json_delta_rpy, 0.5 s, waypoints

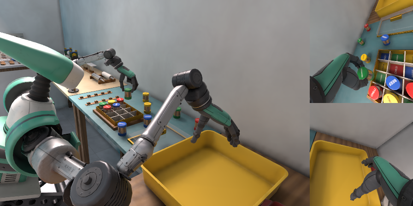R 550 -471 189, 0 0 -100, 87 -49 0, 96, tips 15 -12 123, 21 106 124, 4 106 125, -13 107 122, -28 104 102. L 602 194 134, 1 2 -100, -76 65 1, 36, tips 15 -20 125, 24 -71 126, 7 -71 126, -9 -41 57, -21 -40 52. Base. Camera 81 -819 541, 53 75 -39, 83 -56 4

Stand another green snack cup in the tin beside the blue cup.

{"right": {"position": {"x": 0.1, "y": -0.2, "z": 0.0}, "rotation": {"roll": 0.1, "pitch": 0.3, "yaw": 0.0}}, "left": {"position": {"x": -23.9, "y": -6.0, "z": -11.0}, "rotation": {"roll": -0.1, "pitch": 0.2, "yaw": -0.1}, "grip": 0.22, "thumb": {"thumb_x": 0.8, "thumb_y": -11.9, "thumb_z": -1.9}, "index": {"index_x": -0.9, "index_y": 6.5, "index_z": -1.2}, "middle": {"middle_x": -0.1, "middle_y": 5.4, "middle_z": -1.4}, "ring": {"ring_x": -0.6, "ring_y": -1.6, "ring_z": -1.5}, "little": {"little_x": -0.2, "little_y": -1.3, "little_z": -0.8}}, "base": {"forward": -0.3, "left": 0.7, "turn_left": 0.0}}
